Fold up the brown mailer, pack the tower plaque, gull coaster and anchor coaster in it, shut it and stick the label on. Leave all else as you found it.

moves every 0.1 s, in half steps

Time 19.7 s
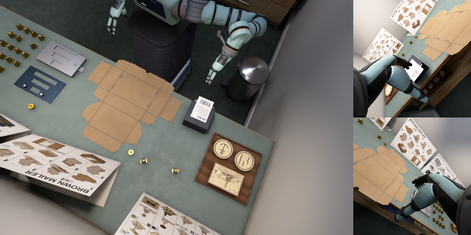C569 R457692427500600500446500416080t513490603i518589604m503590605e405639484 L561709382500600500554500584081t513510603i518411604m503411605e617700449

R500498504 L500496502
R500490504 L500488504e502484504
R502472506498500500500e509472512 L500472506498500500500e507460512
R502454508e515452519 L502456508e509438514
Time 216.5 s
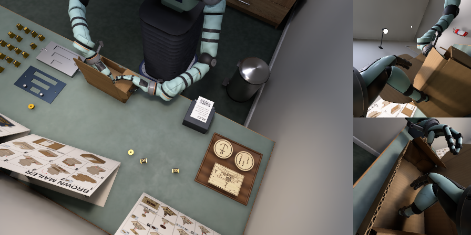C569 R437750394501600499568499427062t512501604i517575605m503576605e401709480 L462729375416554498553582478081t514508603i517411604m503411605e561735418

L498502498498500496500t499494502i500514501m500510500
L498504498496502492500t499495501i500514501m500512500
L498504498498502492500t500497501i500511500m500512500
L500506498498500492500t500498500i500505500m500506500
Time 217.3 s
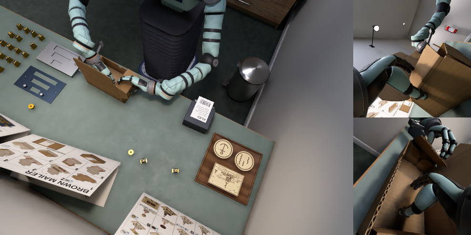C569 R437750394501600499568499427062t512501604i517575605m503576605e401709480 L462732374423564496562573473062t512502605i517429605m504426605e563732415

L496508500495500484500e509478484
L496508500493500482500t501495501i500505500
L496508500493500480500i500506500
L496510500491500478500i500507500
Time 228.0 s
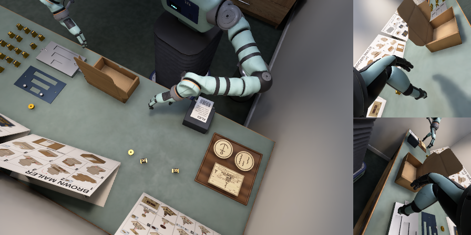C569 R407721428500600500566500425061t512502605i517577606m503576605e406688515 L504719348493600499597507522067t512501605i518421605m503421605e601685364

hold
hold
hold
hold
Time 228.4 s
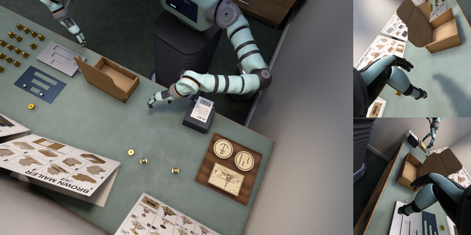C569 R406721429500600500566500425061t512502605i517577606m503576605e406688514 L503719349493600498597507521067t512501605i518421605m503421605e602685364

hold
hold
hold
L532500470500488500500
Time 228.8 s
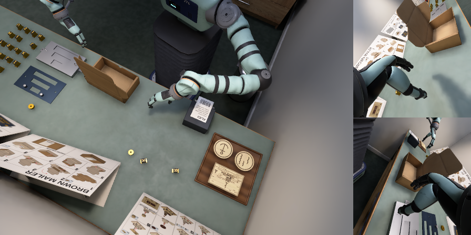C569 R406721429500600500566500425061t512502605i517577606m503576605e406688514 L504719348493600498597507523067t512501605i518421605m503421605e602685364

L565504437500478500500
L574502428500474500500
L574502428502474498500
L572504428502474498500
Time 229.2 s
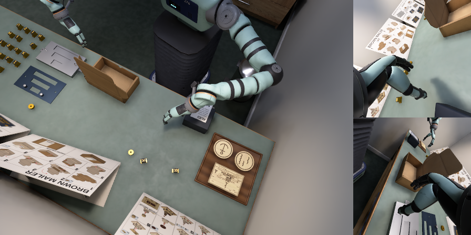C569 R406721428500600500566500425061t512502605i517577606m503576605e406688514 L519720333494600498592506539067t512501605i518421605m503421605e612681369

L572504428500474498500
L572504430500474498500
L572502428500474498500
L574502428498474498500
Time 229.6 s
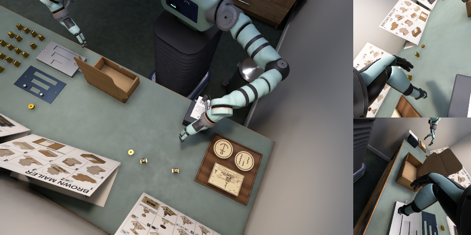C569 R406721428500600500566500425061t512502605i517577606m503576605e406688514 L537722315496600498581505559067t512501605i518421605m503421605e617679372

L572504430498474498500
L572502428500472500500
L572504428500472500500
L572504430500474498500
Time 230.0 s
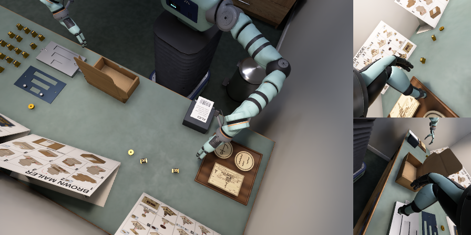C569 R406721428500600500566500425061t512502605i517577606m503576605e406688514 L553723298496600498567504574067t512501605i518421605m503421605e618679373

L570502430500474498500
L570502428500474498500
L570504428498474498500
L568508430498474498500
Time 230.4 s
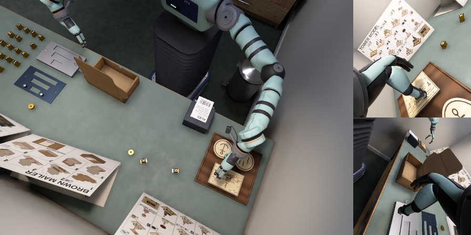C569 R406721428500600500566500425061t512502605i517577606m503576605e406688514 L570725282497600498551503586067t512501605i518421605m503421605e614682370

L563514437500476498500
L540536460498484496500
L519552481498492496500
L506534496498496498500
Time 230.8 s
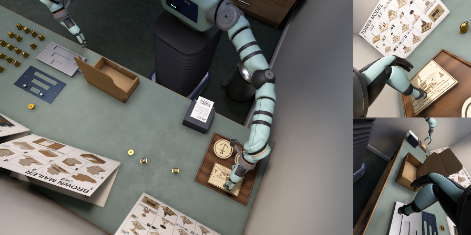C569 R406721428500600500566500425061t512502605i517577606m503576605e406688514 L578734274499600498542502591067t512501605i518421605m503421605e607688366

L500510502
hold
hold
hold
hold
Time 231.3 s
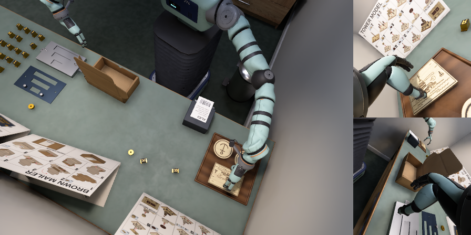C569 R406721428500600500566500425061t512502605i517577606m503576605e406688514 L578734274499600497541503591067t512501605i518421605m503421605e607688367

L498494502
hold
L498496504
hold
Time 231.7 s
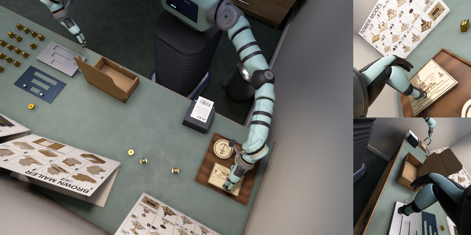C569 R406721428500600500566500425061t512502605i517577606m503576605e406688514 L577734274499600497541503591067t512501605i518421605m503421605e606688366

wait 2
Lt500501500i500498500
Lt500508499i500490497m500495499
Lt499518495i500479492m500484495
Lt500525488i500474487m500474489
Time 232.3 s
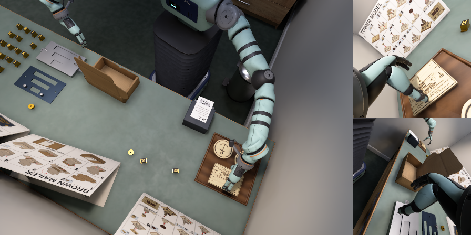C569 R406721428500600500566500425061t512502605i517577606m503576605e406688514 L577734274499600497541503591081t512512602i518407601m503412603e606688367

Lt499523486i500478487m500474487
Lt500515488m500483490
Lt501507493m500492494
hold
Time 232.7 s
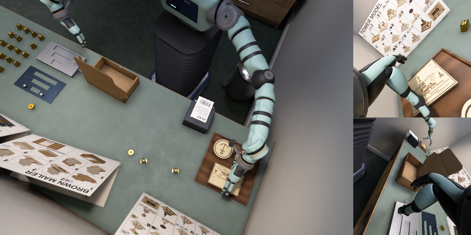C569 R406721428500600500566500425061t512502605i517577606m503576605e406688514 L577734274499600497541503591081t512531589i518390590m503390591e606688367

hold
L502522502t500496504i500506504m500505504
L504546500m500505504
L502548500t500496504i500505504m500504504
